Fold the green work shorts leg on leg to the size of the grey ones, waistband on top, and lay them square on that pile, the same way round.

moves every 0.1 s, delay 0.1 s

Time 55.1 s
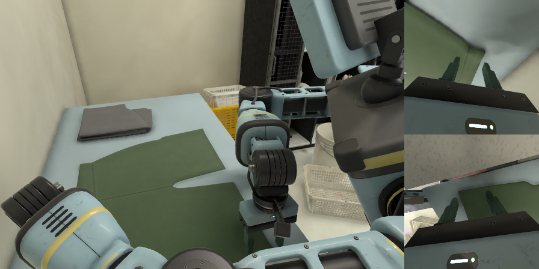C531 R534628350502600493403500475064e539577431 L428628351492594533403500476052e499576294

R499513500503500501500 L501513501
R499512500503500501494 L501511501
R500510499503500501500 L500509500
R500508499502500501500 L500508500
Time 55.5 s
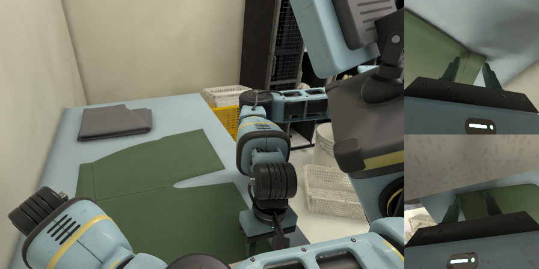C531 R534634350501600498403500475052e540579428 L428634351492594533403500476052e499579294

hold
R500501500
hold
L500500500
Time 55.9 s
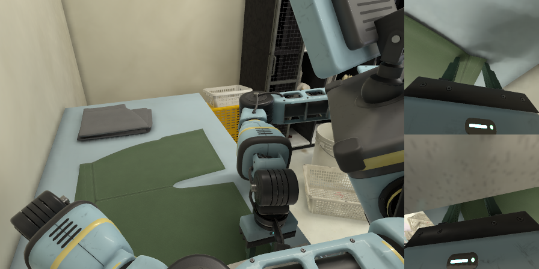C531 R534636350500600500403500475052e540579427 L428636351492594533403500476052e499580294

L500501500
R500502500 L500502500
R500504500 L500504500
R500504500 L500504500
R500506500 L500504500
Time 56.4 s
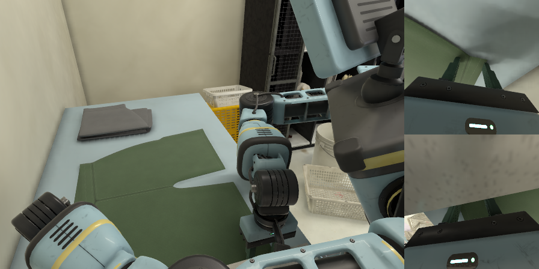C531 R534637350500600500403500475052e540579427 L428637351492594533403500476052e499580295

hold
hold
R499505500500500500494 L501503500500500500493
R498504500500500500490 L502503501500500500490
R497504500 L502503501500500499490
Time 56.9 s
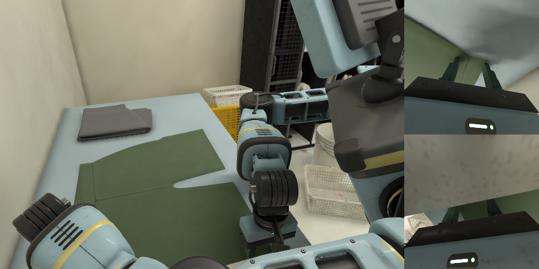C531 R534637350500600500403500475049e540580426 L428637351491594533403499476052e500581294

R497503500500500501491 L502503500500500499490
R496503499 L502503500
R496503499500500500495 L502503499500499500495
L502503499
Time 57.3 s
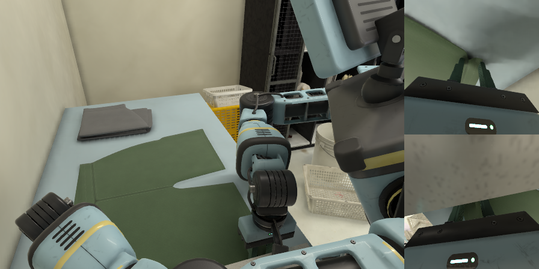C531 R533637350500600500403500475034e540579426 L429637352492594533403500476033e500581293

R497503500500500500494 L502503499500500500494
R496503499 L502503500
R496503499500500500493e500505499 L502503500499500499494
R497503499e501508500 L502503500
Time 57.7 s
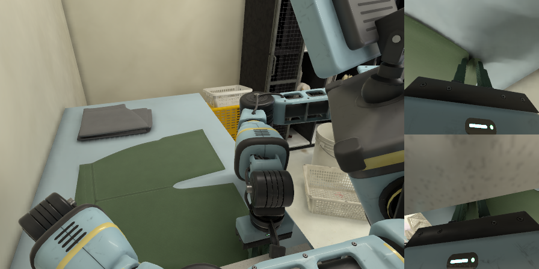C531 R532637350500600500403500475023e540579426 L430637352491594534403499475023e500581292

R497503500500500501494e501505501 L502503500500500500493
R496503499e500501500 L502503500500500500500
R497503499500500500496 L502504499500500499495
R497503499 L502504499
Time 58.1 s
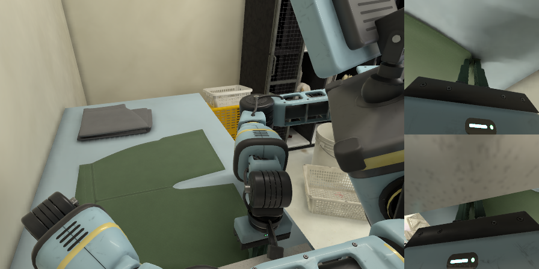C531 R531637349500600500403500475012e540581425 L431637352491594534403499475012e500581291

R496503499500500500495e501507500 L502504499499500500495
R496503500500500500495e501508500 L503504499499500500495
R497503500
L501504499
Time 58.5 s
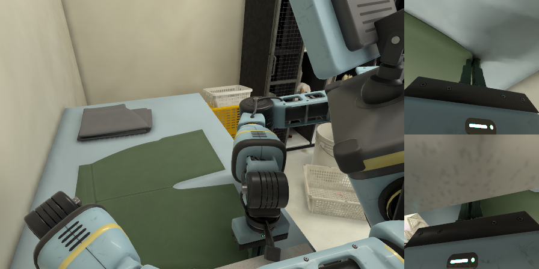C531 R530637349501600500403501476004e540583425 L432637353491594533403499476005e500581290

hold
L501504499500500499490
hold
hold
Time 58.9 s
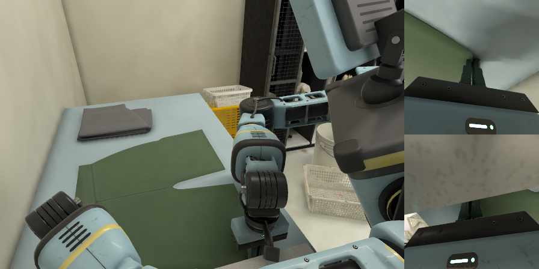C531 R530637349501600500403501476004e540583425 L433637353491594534403499476004e500581290

R499497500499500500500 L500500499498500500500
R498492500 L500497500
R498488501498500500500 L500493501498500500500
R499485502 L500491500498500500500
